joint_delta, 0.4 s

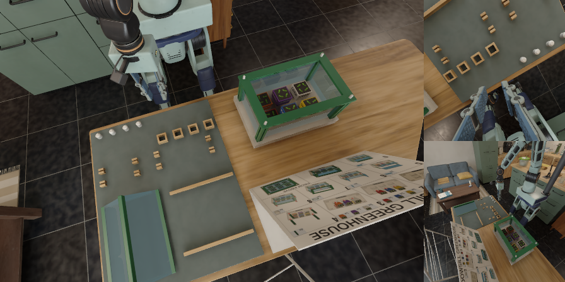R joints -22 14 -42 135 16 36 -16, 345 -96 169, 1 0 -100, -29 -96 0, 33. Torso joints 415. Base. Camera 749 -22 673, -37 7 -93, 30 95 -4

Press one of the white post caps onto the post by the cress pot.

R709603560449594474140500 B500500500
